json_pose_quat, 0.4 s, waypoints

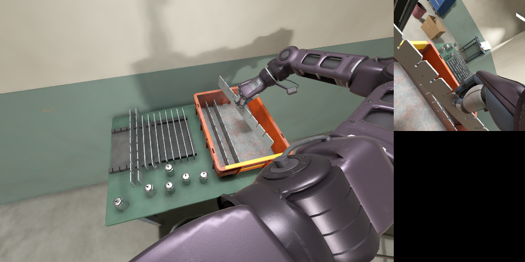R 374 -421 205, 21 1 -98, 18 98 5, 0, tips 13 34 104, 20 45 105, 5 46 105, -9 35 47, -18 35 43. Base. Head -33 56. Camera 110 -43 659, 47 -30 -83, -55 -84 0
{"arm": {"position": [0.374, -0.421, 0.205], "rotation": [0.106, 0.092, 0.990, 0.017], "gripper": 0.000, "thumb": [0.013, 0.034, 0.104], "index": [0.020, 0.045, 0.105], "middle": [0.005, 0.046, 0.105], "ring": [-0.009, 0.035, 0.047], "little": [-0.018, 0.035, 0.043]}, "base": [0.000, 0.000, 0.000], "head": [-0.579, 0.976]}

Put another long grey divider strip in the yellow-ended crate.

{"arm": {"position": [0.372, -0.420, 0.173], "rotation": [0.108, 0.093, 0.989, 0.032], "thumb": [0.014, 0.043, 0.101], "index": [0.019, 0.040, 0.103], "middle": [0.005, 0.041, 0.103], "little": [-0.018, 0.034, 0.044]}, "head": [-0.576, 0.976]}
